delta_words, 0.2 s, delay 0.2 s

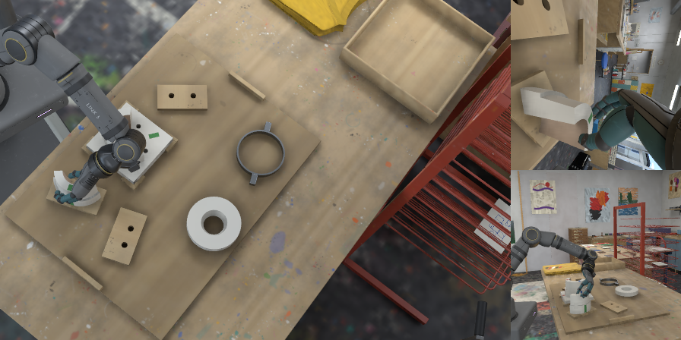R -247 1732 554, -63 73 27, -39 0 -92, 39, tips 13 14 104, 18 65 105, 4 65 105. Base. Camera 1847, 11 94 33, 99 -12 0

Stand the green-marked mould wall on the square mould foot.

R down 14 tipaway 0 open 1t500500500i500500500m500500500 B500500500
